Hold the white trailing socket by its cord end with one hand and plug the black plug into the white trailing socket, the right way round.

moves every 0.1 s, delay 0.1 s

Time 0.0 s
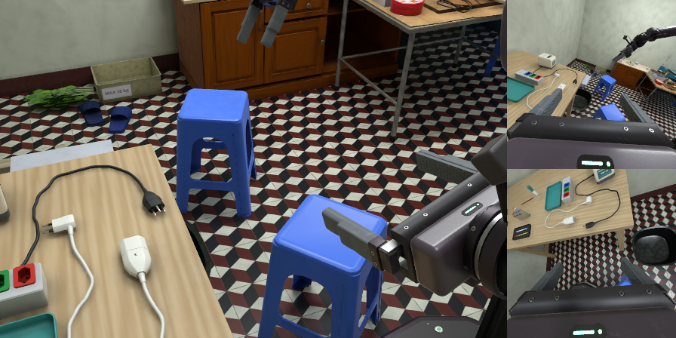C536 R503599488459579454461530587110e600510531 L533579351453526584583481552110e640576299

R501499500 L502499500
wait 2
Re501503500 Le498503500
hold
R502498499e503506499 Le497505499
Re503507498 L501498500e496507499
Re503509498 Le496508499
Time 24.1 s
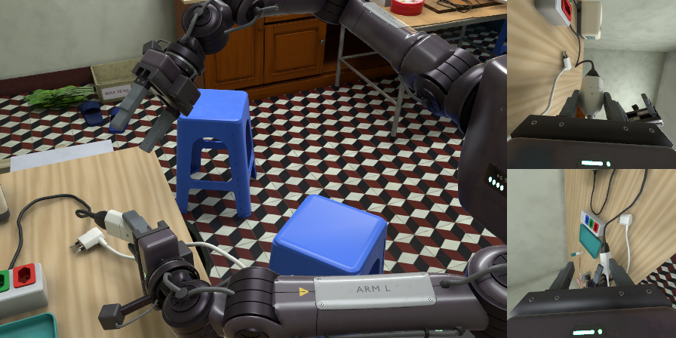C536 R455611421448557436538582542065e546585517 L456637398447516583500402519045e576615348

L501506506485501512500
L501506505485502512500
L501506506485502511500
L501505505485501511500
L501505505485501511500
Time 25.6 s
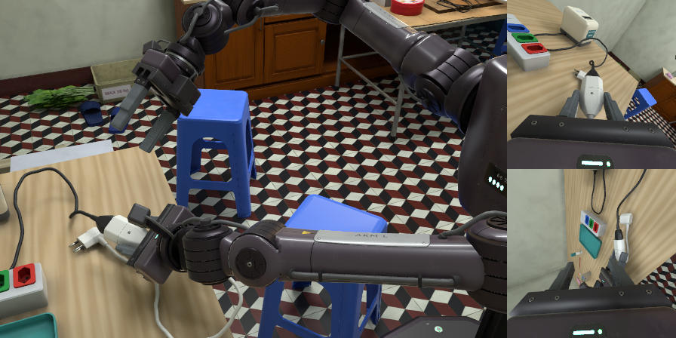C536 R455611421448557436538582542065e546585517 L453649408433544559551470580045e575604350

L499504504486501510500
L500503504486501510500
L500503504489501509500
L500502502492501507500e499506505
L501501500
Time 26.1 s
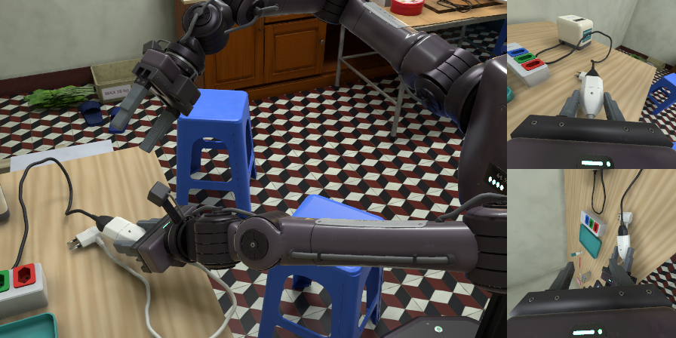C536 R455611421448557436538582542065e546585517 L451651410426545550555498583045e575602353

L502499499499500501500
hold
hold
L504500499500502500500
L507502499500506501500
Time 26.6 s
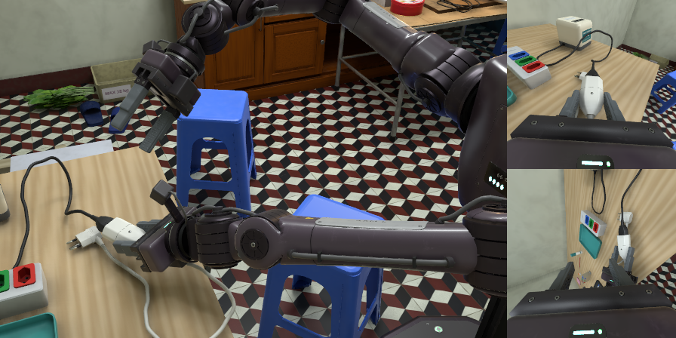C536 R455611421448557436538582542065e546585517 L451652410426545550556499583045e575602352

L511505498500510501500
L515507497500514501500
L516508497500516501500
L515508497501515501500
L512509498501512501500
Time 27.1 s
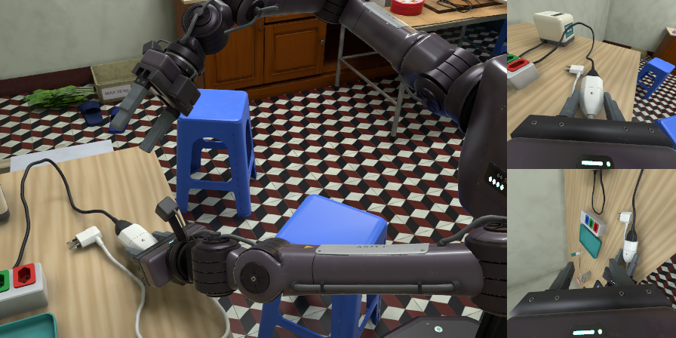C536 R455611421448557436538582542065e546585517 L458656409441544568575500566045e575607348

L509509498500508501500
L507507499500504501500
L504504500
L502501500500501500500
hold
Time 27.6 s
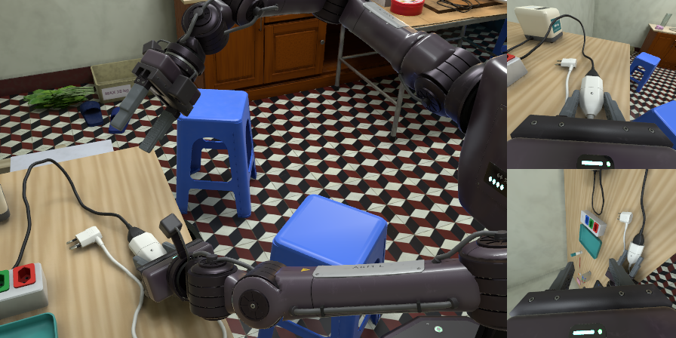C536 R455611421448557436538582542065e546585517 L460660408446543572580501560045e575611349

L503499500
hold
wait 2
L502499500500500500522
hold
hold
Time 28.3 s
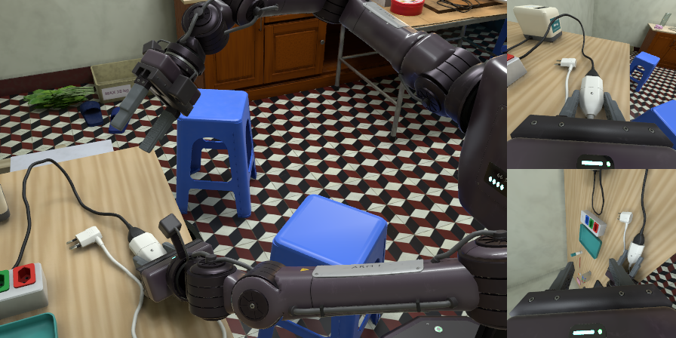C536 R455611421448557436538582542065e546585517 L460660408446544572580500560045e575611350

hold
hold
hold
hold
hold
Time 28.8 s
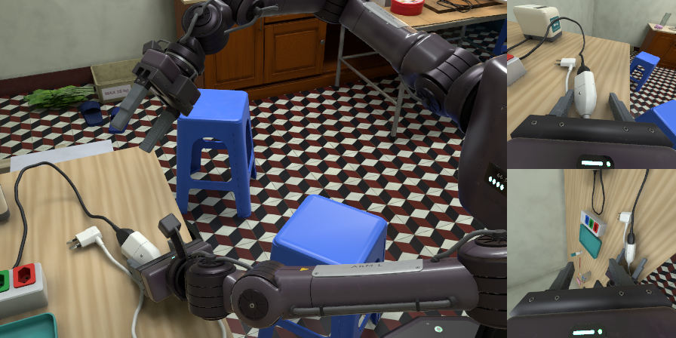C536 R455611421448557436538582542065e546585517 L460660408446544572580501560067e575611350

L503498499
L503497498
L505493496
L508485493
L510476488
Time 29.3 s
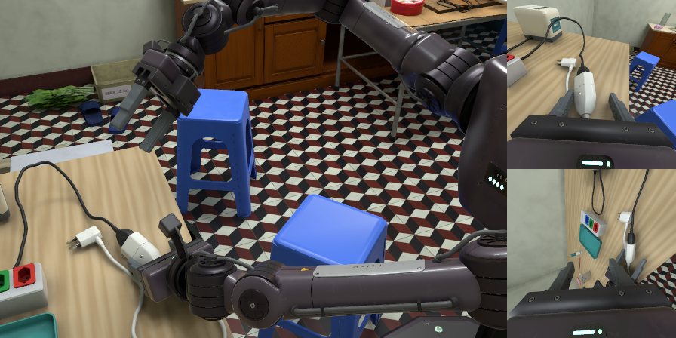C536 R455611421448557436538582542065e546585517 L461659407446544572580500560067e576607346

L513469484
L516465481
L517464480
L516466482
L512475486
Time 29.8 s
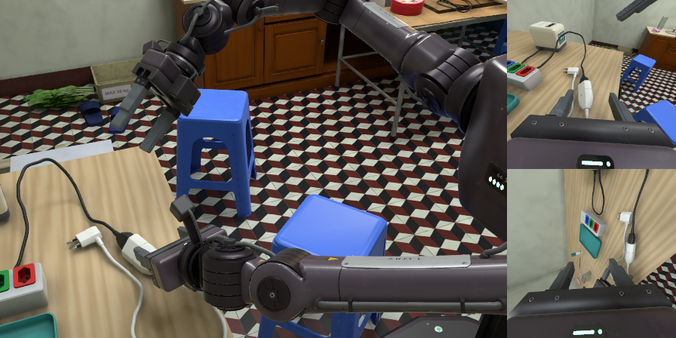C536 R455611421448557436538582542065e546585517 L467643399446544572580501560067e581594334

L507485492
L503493497
L502498499
hold
hold
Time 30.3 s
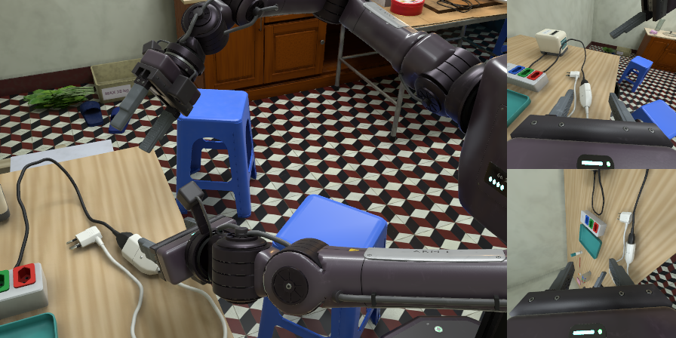C536 R455611421448557436539582542065e546585517 L470636395446544572580501560067e585589330

hold
hold
L501500500
hold
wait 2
R500501500502499501494e496501497
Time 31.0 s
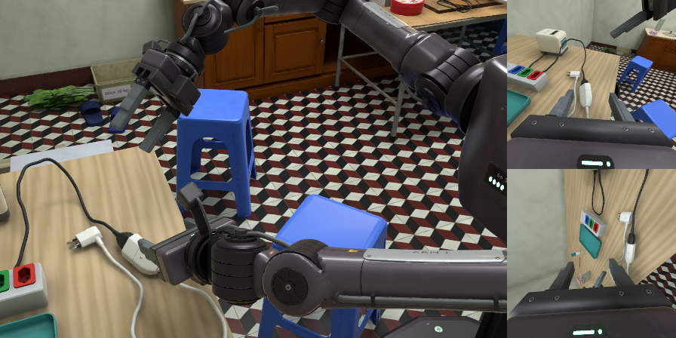C536 R455611421448557436538582542065e546585517 L470636395446544572580501560067e585589330

R498504500504497502500
R496508499506495504500
R494510498508492506500
R493513498510490507500
R492516498512489508500
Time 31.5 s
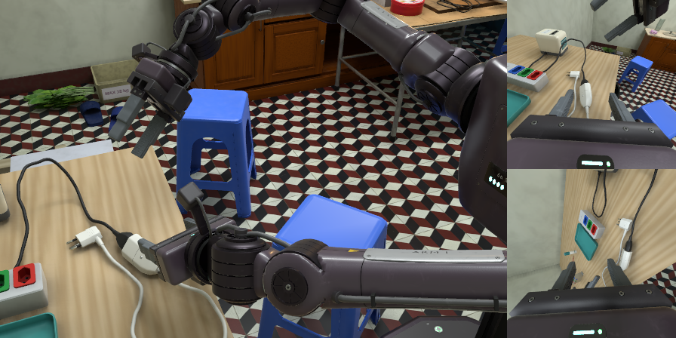C536 R453615420450560437528579554059e544584514 L470636395446544572580501560067e585589330

R491516498512488508500
R490517499512488508500
R490516499512489509500
R491517499512489508500
R491516498512489508500
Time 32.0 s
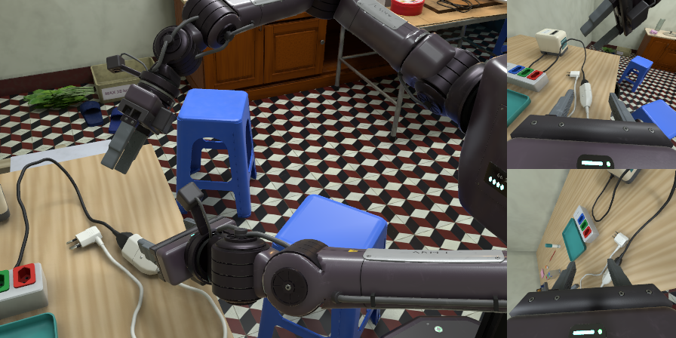C536 R446625420454567442501566575059e540579508 L470636395446544572580501560067e585589330

R490516498512488509500
R490516499512488509500
R490517499512489508500
R491516499513489508500
R491516499513489508500
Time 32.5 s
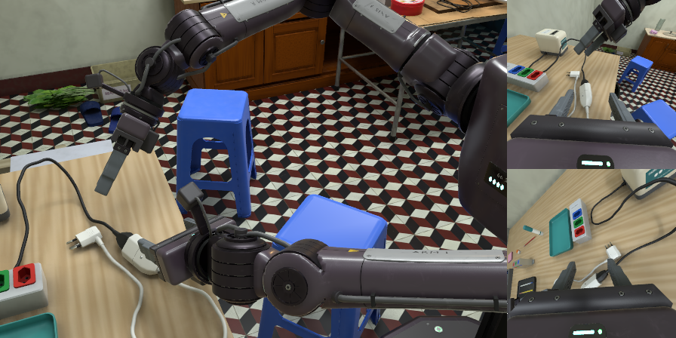C536 R439636419456574449471542586059e535574497 L470636395446544572580501560067e585589330

R490516498512488509500
R489517499512488509500
R490516499512489508500
R490515499512489508500
R491514499511490508500
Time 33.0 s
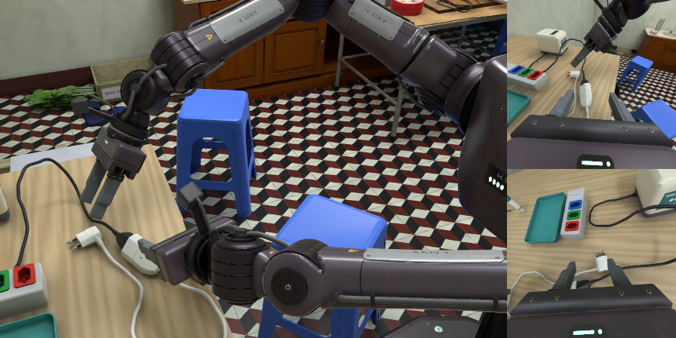C536 R433646418454578456447516583059e531573486 L470636395446544572580501560067e585589330

R492513499510491507500
R494509499508493505500
R497506500505495504500
R499503500
R501500500501499501500
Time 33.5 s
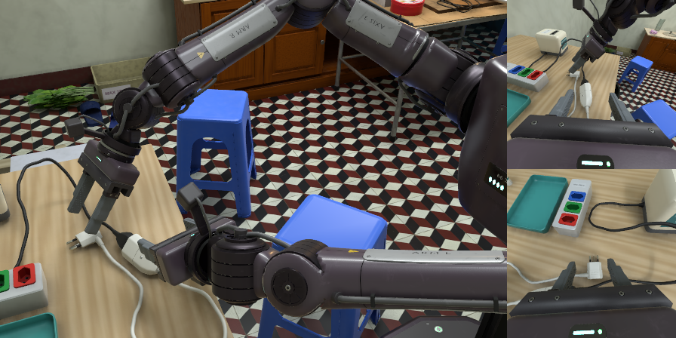C536 R429651418453579461437501577059e529573480 L470636395446544572580501560067e585589330

hold
hold
R500504499500500500496
R499510499500500500492
R498516499
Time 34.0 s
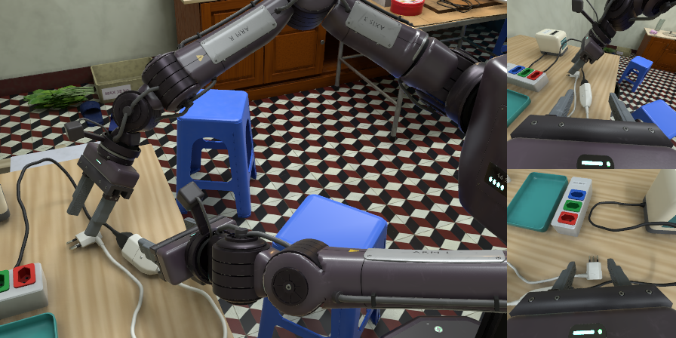C536 R429654417453579461436500577059e528575479 L470636395446544572580501560067e585589330

R497519498
R498517499
R500511500
R502504500
R502500500
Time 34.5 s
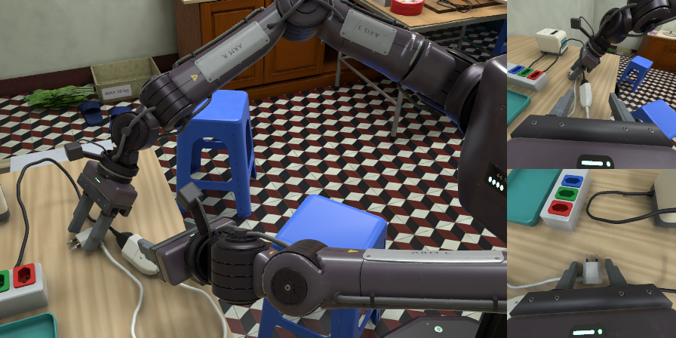C536 R427661417453579461436500577051e526578478 L470636395446544572580500560067e585589330

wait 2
R501499500500500500460
R502499500500500500460
R502498500500500500460
R502498500500501500460
R501498500500500500465
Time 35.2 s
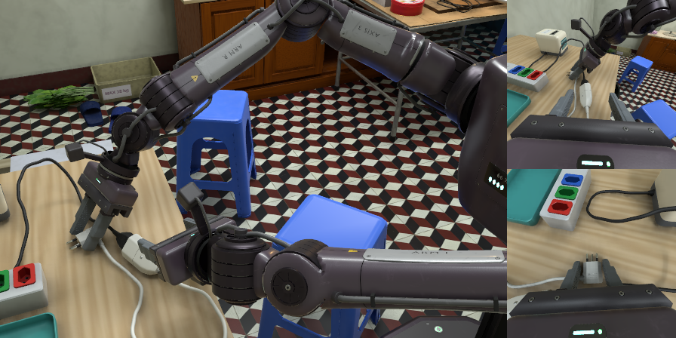C536 R427661417453579461436500577034e526578478 L470636395446544572580501560067e585589330

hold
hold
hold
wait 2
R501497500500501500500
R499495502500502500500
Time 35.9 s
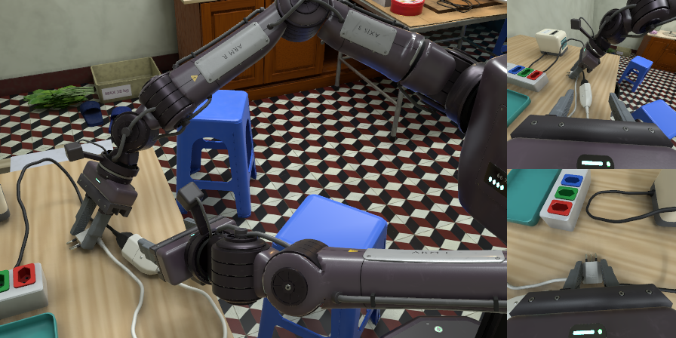C536 R427661417453579461437500577033e525578478 L470636395446544572580501560067e585589330

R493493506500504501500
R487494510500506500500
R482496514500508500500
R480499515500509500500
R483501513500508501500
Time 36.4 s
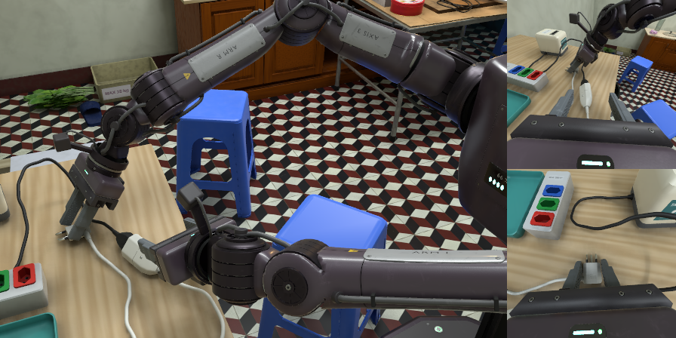C536 R419659423448579467447501585035e524581474 L470636395446544572580501560067e585589330

R488503510500507501500
R494503506
R499507505501502499500
R500508503 L500500500
hold
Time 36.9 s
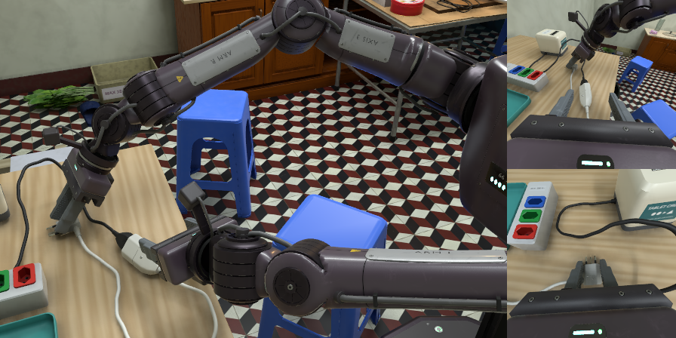C536 R415659425446578469452501588030e523583473 L470636395446544572580501560067e585589330

R501508502502500500500
hold
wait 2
R501507502502500499523
hold
R502505501501500500500
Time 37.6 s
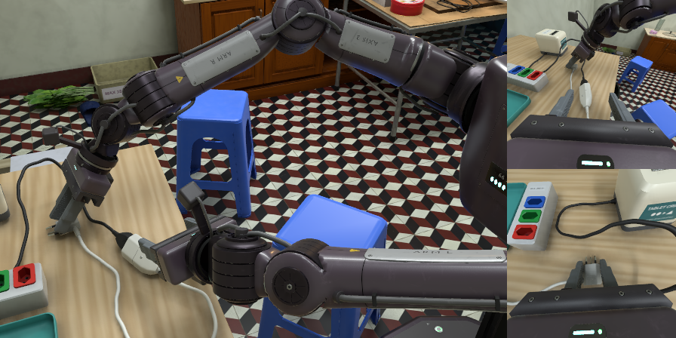C536 R415659425446578469452501588030e523583472 L470636395446544572580501560067e584590330

R503503501
R503501500500500500500
R503495498
R503494498
R504492500
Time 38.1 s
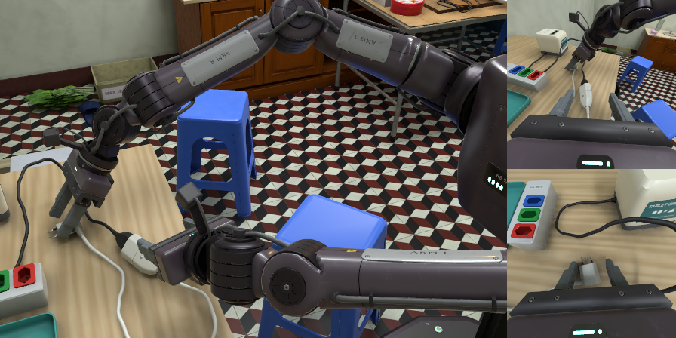C536 R415660425446578469452502588053e523583473 L470636395446544572580500560067e584589330

R505488502
R508479504e504493507
R512469504
R516461504
R519456504
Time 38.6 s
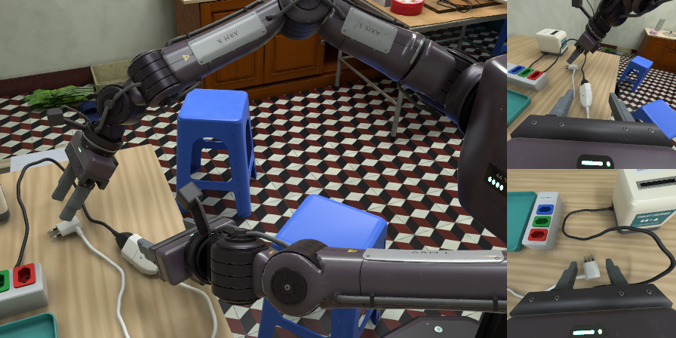C536 R419649427446578469452501588053e526577478 L470636395446544572580501560067e585589330

R521455503
R520458502
R515468502
R510479501
R506490500
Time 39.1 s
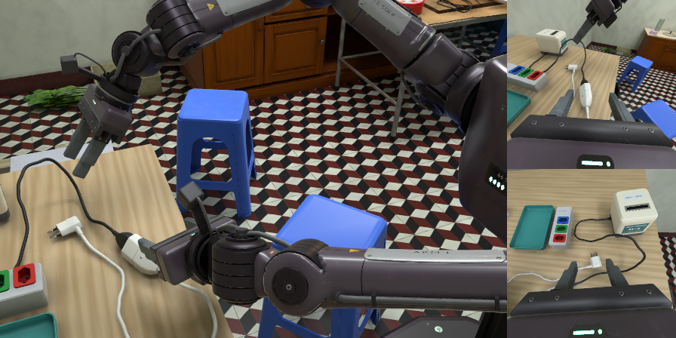C536 R428628429445578469452501588053e535565484 L470636395446544572580501560067e585589330

hold
hold
hold
hold
hold
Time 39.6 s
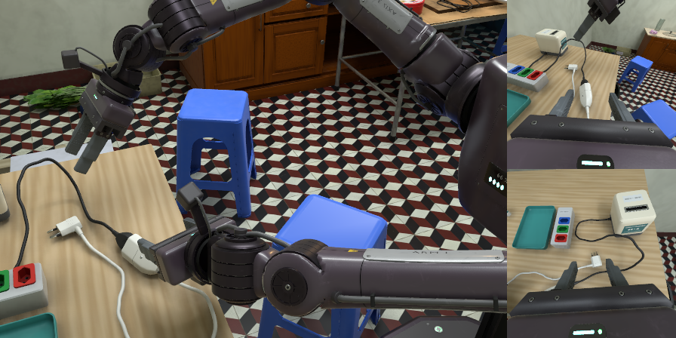C536 R429627428446578469452501588053e536564485 L470636395446544572580500560067e585589330

hold
hold
hold
hold
hold
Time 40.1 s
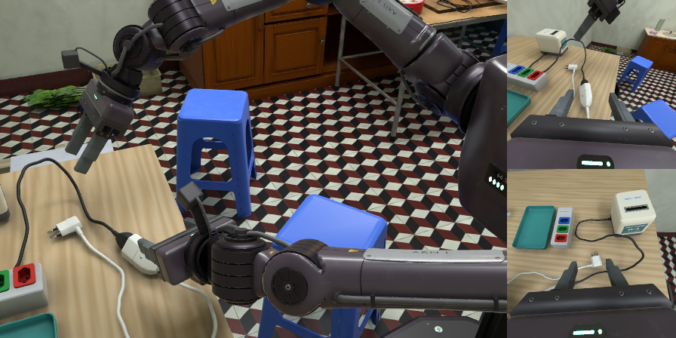C536 R429627428446578469452501588053e536564485 L470636395446544572580501560067e585589330

done
